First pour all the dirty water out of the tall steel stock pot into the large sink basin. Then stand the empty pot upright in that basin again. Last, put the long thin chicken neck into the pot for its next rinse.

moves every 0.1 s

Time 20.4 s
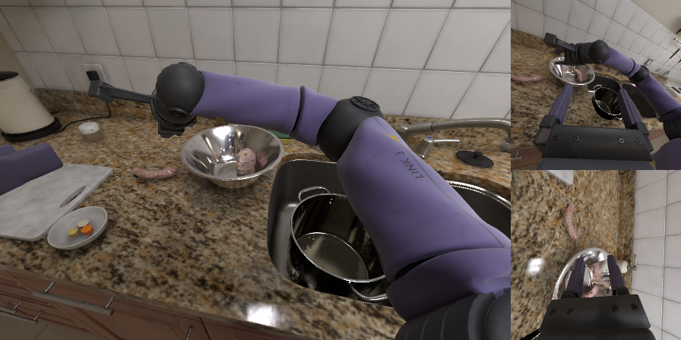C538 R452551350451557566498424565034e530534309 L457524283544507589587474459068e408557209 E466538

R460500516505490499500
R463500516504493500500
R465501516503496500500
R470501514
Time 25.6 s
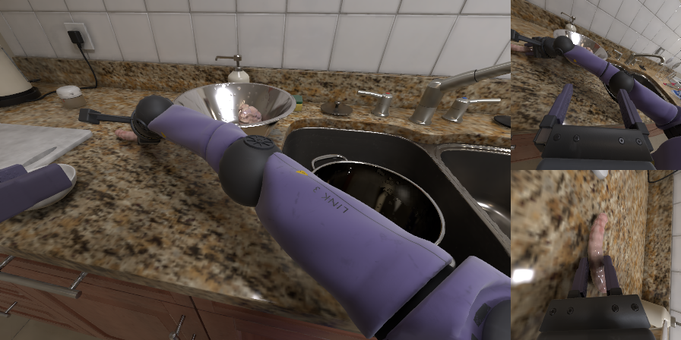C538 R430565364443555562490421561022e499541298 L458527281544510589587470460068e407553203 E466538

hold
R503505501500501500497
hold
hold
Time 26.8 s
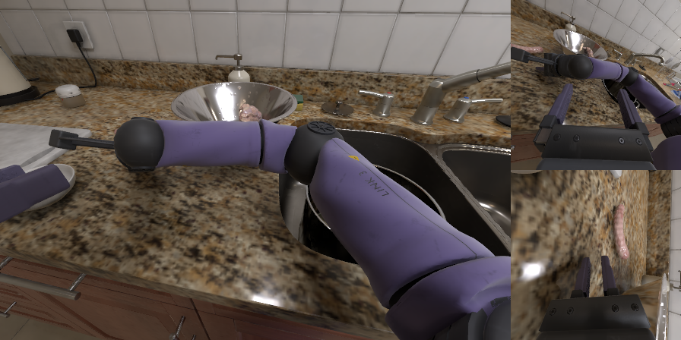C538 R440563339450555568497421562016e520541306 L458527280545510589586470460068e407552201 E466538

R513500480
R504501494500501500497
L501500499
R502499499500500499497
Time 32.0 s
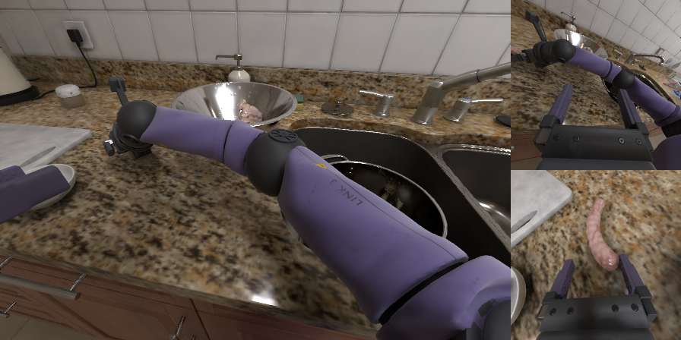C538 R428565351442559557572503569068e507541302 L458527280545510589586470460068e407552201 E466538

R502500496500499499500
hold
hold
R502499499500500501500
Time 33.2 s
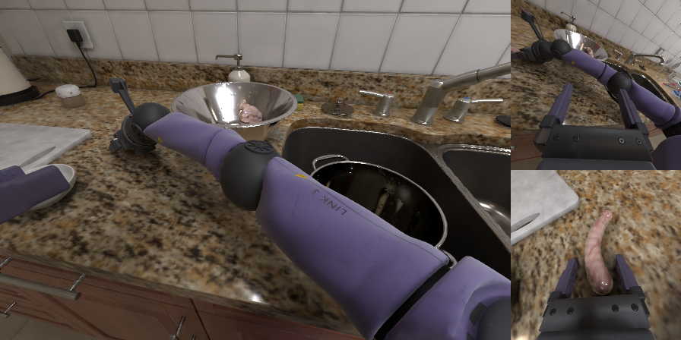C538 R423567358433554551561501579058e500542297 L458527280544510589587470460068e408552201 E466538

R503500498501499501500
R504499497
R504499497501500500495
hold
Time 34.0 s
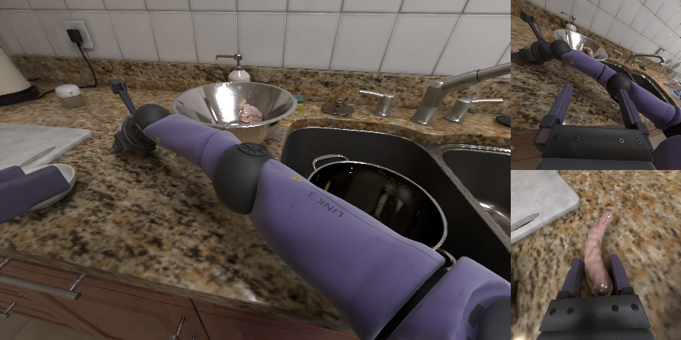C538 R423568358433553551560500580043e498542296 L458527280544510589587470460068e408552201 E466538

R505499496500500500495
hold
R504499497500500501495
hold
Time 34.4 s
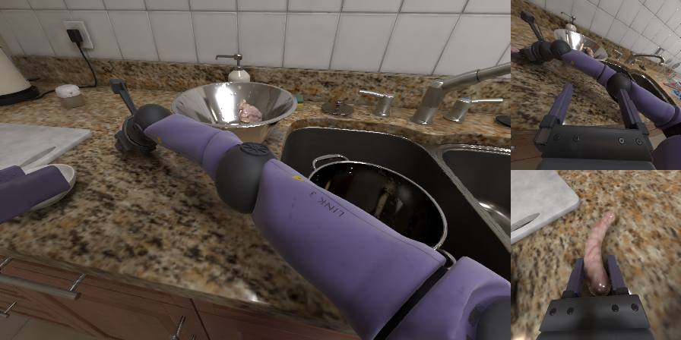C538 R423567358432553551560500580034e498543296 L458527280545510589586470460068e407552201 E466538

R504499496500501500495
hold
R504499497500500500495
hold
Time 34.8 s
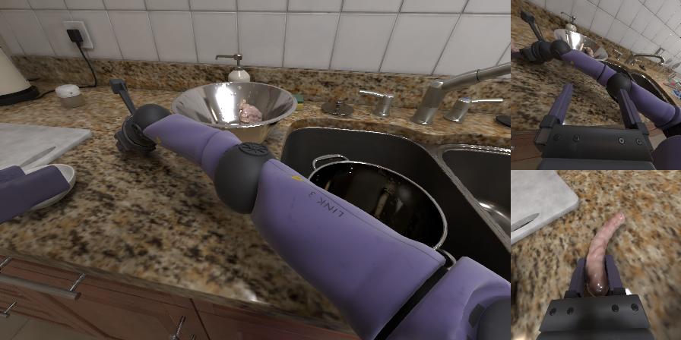C538 R423567358433553552561500579029e498542296 L458527280544510589587470460068e407552201 E466538

R504499496
R504499496500500500505
hold
hold
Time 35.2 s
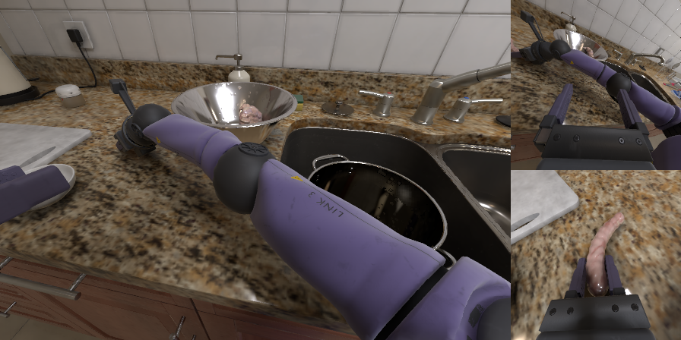C538 R423567358433553552561500579028e498542296 L458527280544510589587470460068e408552201 E466538

hold
R510496490
R517496481e540500525
R522499475
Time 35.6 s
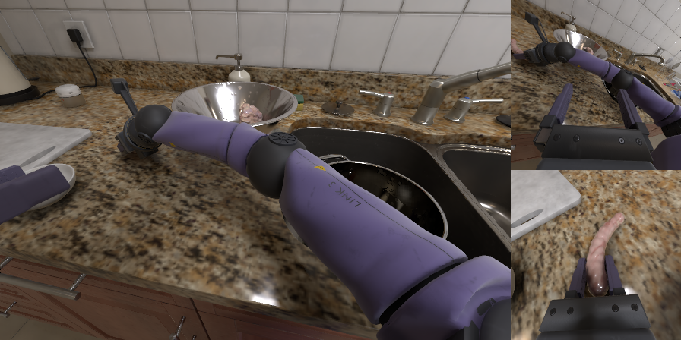C539 R427567353433553552561500579028e508542302 L458527280545510589586470460068e408552201 E466538

R524500472
R524499470
R525500469
R526500468
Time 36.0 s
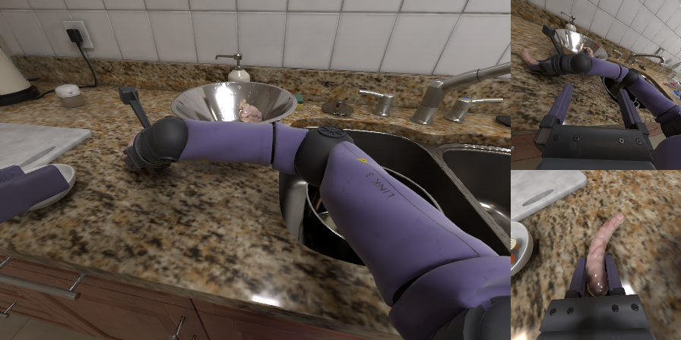C538 R438566340433553552561500579028e524542307 L458527280545510589586470460068e407552201 E466538

R527500467
R526502468
R523503471500500500516
R514502482
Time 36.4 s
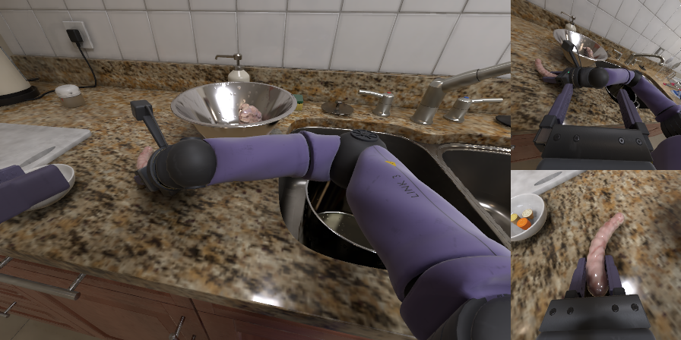C538 R448567327433552552561500579033e535544308 L458527280545510589586470460068e407552201 E466538

R505500493
hold
R500499499499500499500
R500499501495503496500
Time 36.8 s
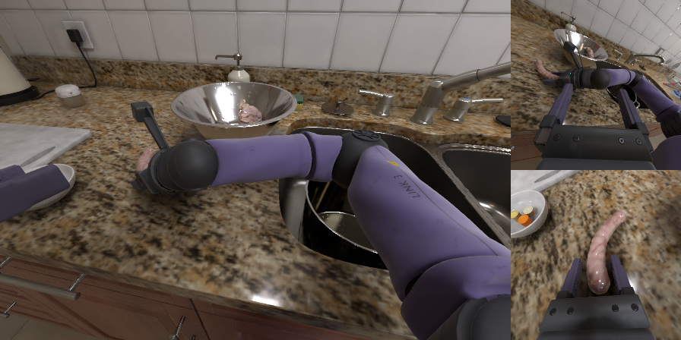C538 R448567327433553552561500579044e536544308 L458527280545510589586470460068e407552201 E466538

R499499503491507492500
R498498504490509490500e477485499
R498498504490510490500
R498498503489510490500
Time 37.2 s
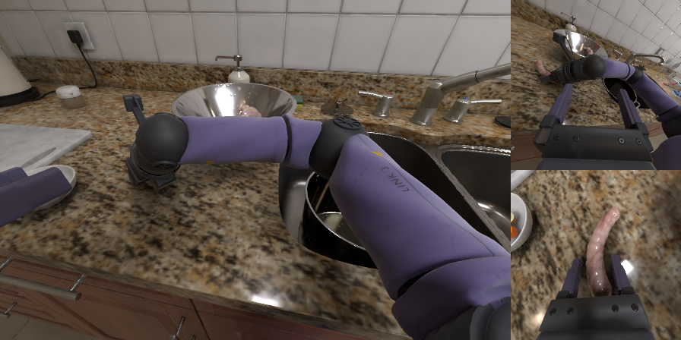C538 R446568329450571550572503569044e527540308 L458528280544510589587470460068e407553201 E466538

R498498503489509490500
R499499503489509490500
R499499503489509490500
R498499503490509491500
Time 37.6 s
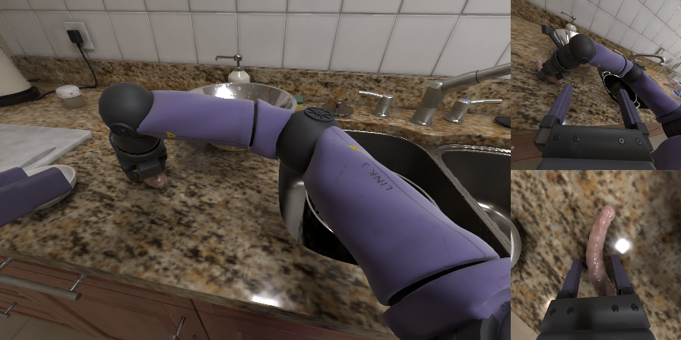C538 R445567331469586541582502558044e517536305 L458528280544510589587470460068e407553201 E466538

R499499502490509491500
R500499501494506494500
hold
hold
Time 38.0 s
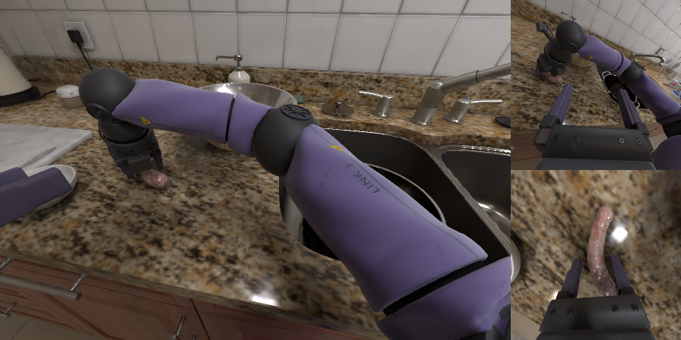C538 R445567332478591536586500552044e510534302 L458528280544510589587470460068e408553201 E466538

hold
hold
hold
hold
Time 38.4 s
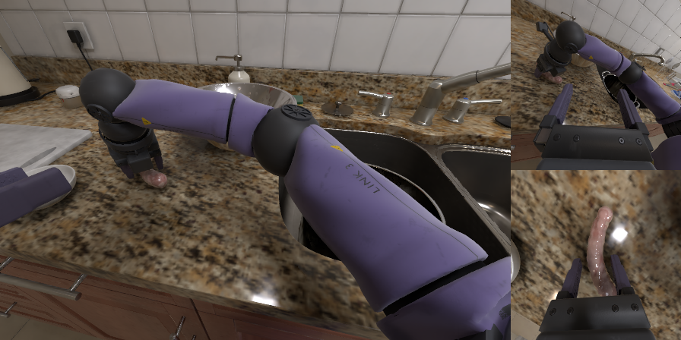C538 R445567332478591536586500552044e510534302 L458528280544510589586470460068e408553201 E466538

R501499500
hold
hold
hold
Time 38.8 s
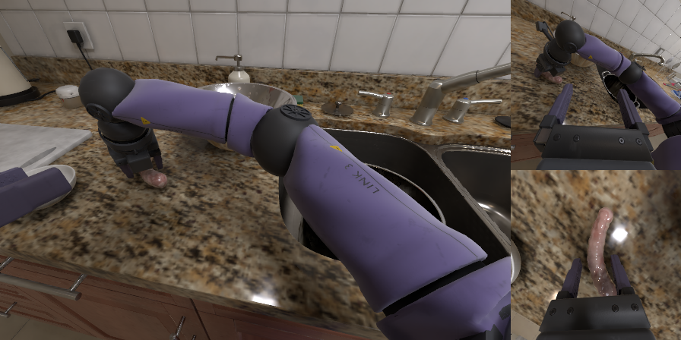C538 R444567332478590537586500552044e509534302 L458528280544510589587470460068e408553201 E466538

R502503499
R502506498500500500494
hold
R502500499500500500494
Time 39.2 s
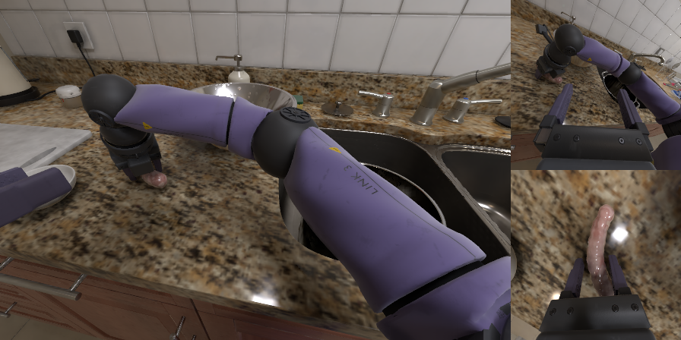C538 R444569332478590537586500552033e509535302 L458528280544510589587470460068e408553201 E466538

hold
R502500499500500500494
hold
R502499499500500500494
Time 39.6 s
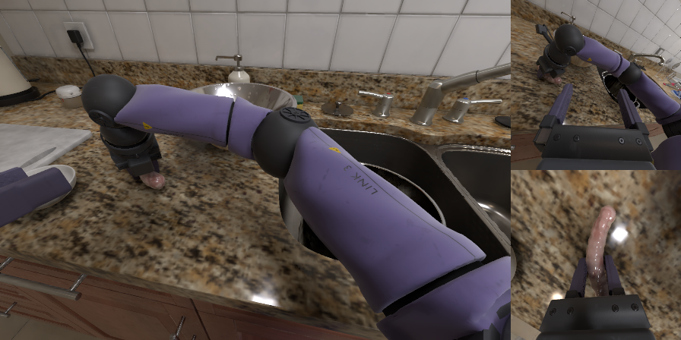C538 R444569332478591537586500552025e509535303 L458528280544510589587470460068e407553201 E466538

hold
hold
R502500499500500501494
hold
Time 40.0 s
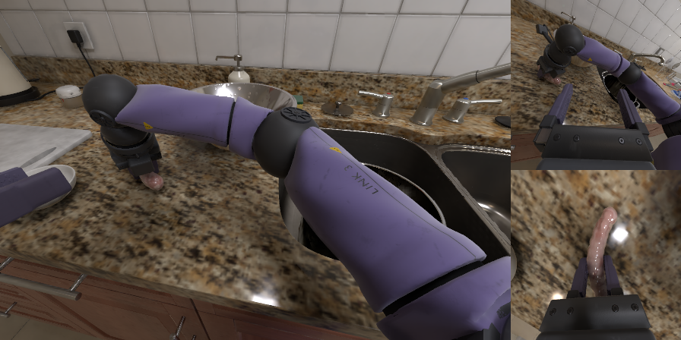C538 R444569332478590537586500552024e510535303 L458528280544510589587470460068e408553201 E466538

hold
R502499499
R502495499 L502495499
R502487499e496490496 L502487499e500488500
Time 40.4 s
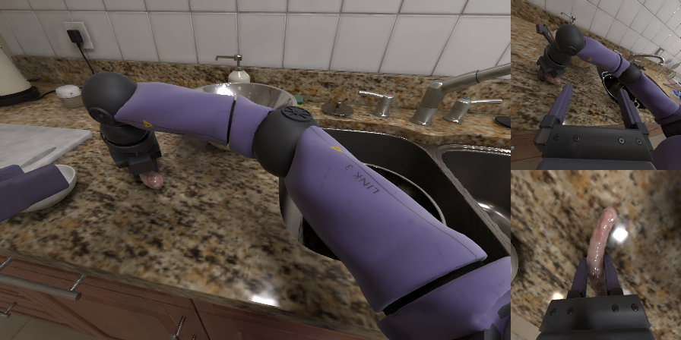C539 R444568332478591536586500552024e510535303 L458527280545510589586469460068e407553201 E466538

R502480498e496481495 L502480499e501478497
R502474498e496477494 L503476498e501475498
R502473499e495478494 L502474499e501476501
R502475499e495479494 L501475500e501478501
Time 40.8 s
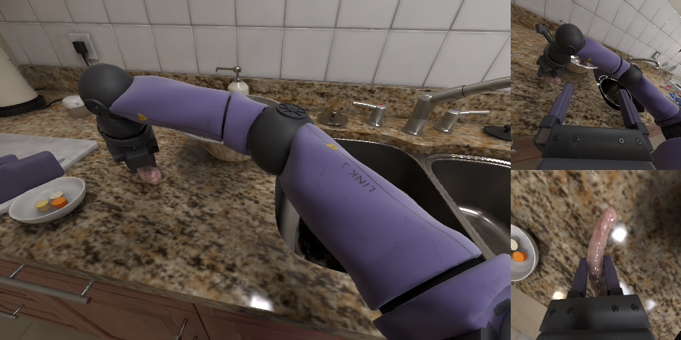C538 R443566334478590536586500552024e508534303 L457525282545510589586470460068e407551202 E466538

R502478499500500500504e496480494 L502478500e502479500
R502479499e496480494 L502479499e502479499
R502478499e496479494 L502478499e502479499
R502478499e496479494 L501478500e502479500
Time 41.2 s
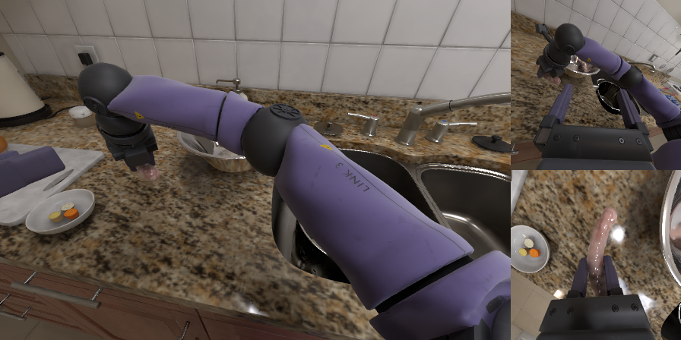C538 R442567335478590536586500552023e506535302 L456526283545510589586470460068e406551203 E466538

R502480499e495480495 L501480500e502479499
R502485499e496482495 L502485500e502481497
R502492499e496489496 L502492500e501488498
hold
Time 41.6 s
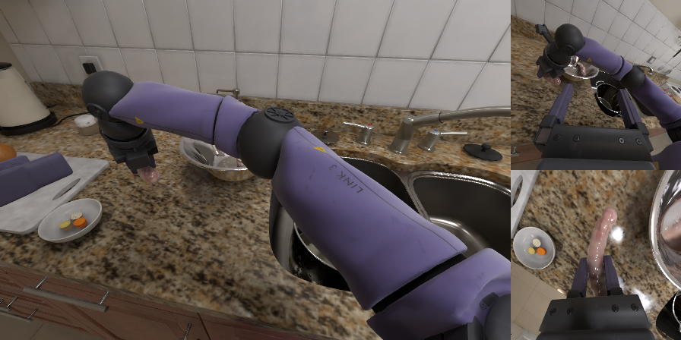C538 R441569336478591536586500552023e505534302 L455528285545510589586470460068e406550202 E466538

hold
hold
R503498499
hold
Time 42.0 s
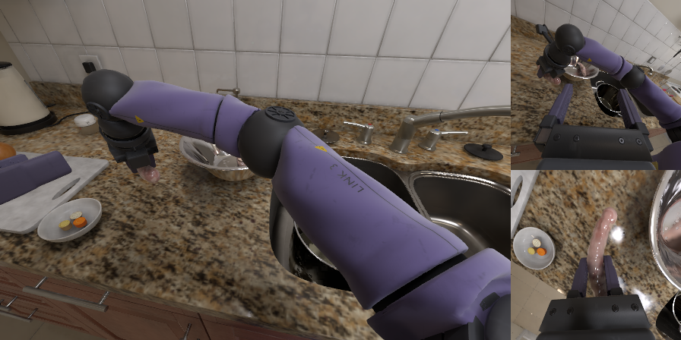C538 R441569336478590536586500552023e505534302 L455528285544510589586470460068e406550202 E466538

R510497497
R524494493500501500500
R538492490499503500500
R547491489499507500500
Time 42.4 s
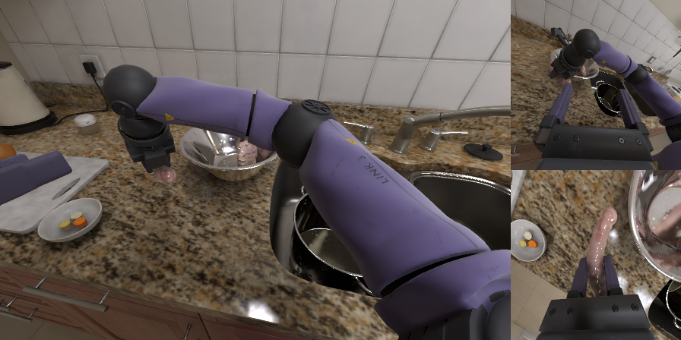C538 R453566333479590537587500549023e516534306 L455527285545510589586470460068e406550202 E466538

R551492490499511499500
R553494491499513499500
R553496493499513499500
R554498495499513499500
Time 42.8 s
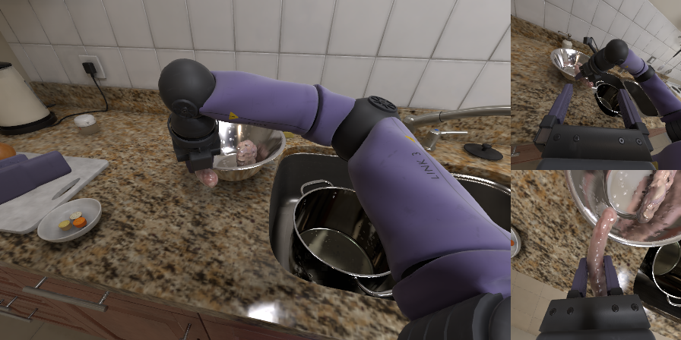C538 R476564330486590541595501532023e535533309 L455527285545510589586470460068e406550202 E466538

R554500497499513499500
R554502499499512499500
R554505500499512499500
R553508501500512499500
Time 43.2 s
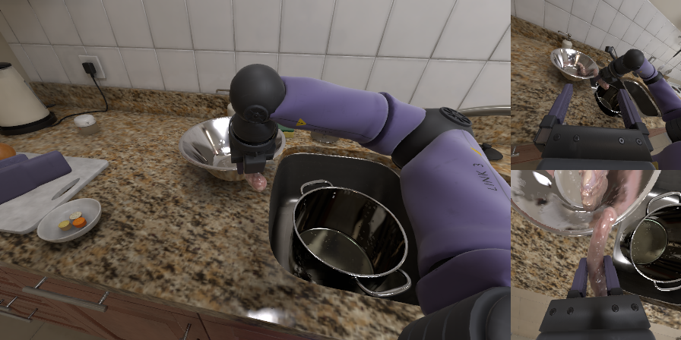C538 R499566330494591542599501514023e554535305 L455527285545510589586470460068e406550202 E466538

R552511502500512499500
R551514504499512499500
R550518505499511500500
R548521505500511500500
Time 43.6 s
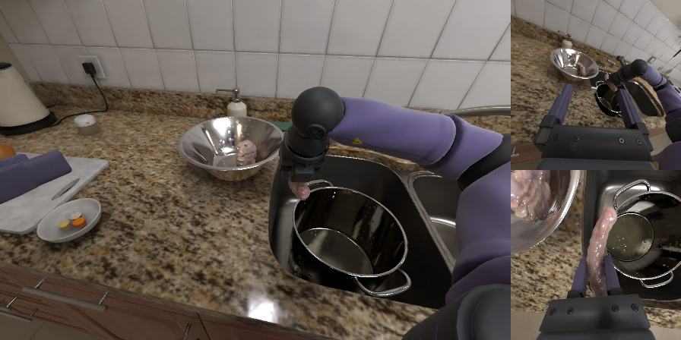C538 R521573332501591542600501496023e571539295 L455527285545510589586470460068e405550202 E466538

R546524506500512499500
R543528507500512499500
R539532506500511499500
R536536506500511500500
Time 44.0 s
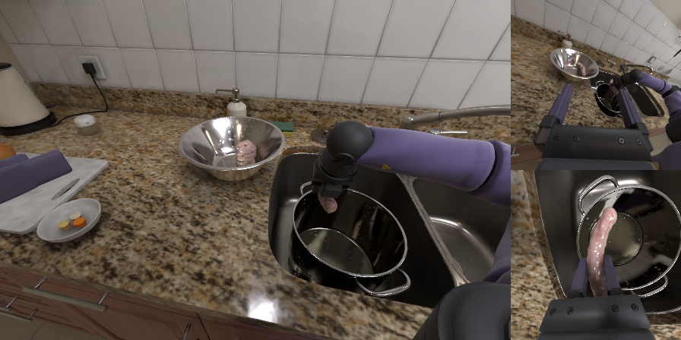C538 R539587336509591540598500479023e581540285 L455527285545510589587470460068e405550203 E466538

R532539506501511500500
R527542505501510500500
R521545504500509500500
R516548503500508499500
